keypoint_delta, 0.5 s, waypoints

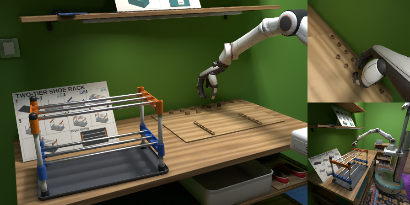R 286 497 1729, 0 100 -1, -65 1 76, 37, tips 21 37 176, 34 96 178, 9 96 178, -14 57 93, -30 56 85. Base. Camera 602, -1 29 96, 100 4 0

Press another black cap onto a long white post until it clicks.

R512527524496502508503500502t500500500i500500500m500500500r500500500l500500500 B500500500
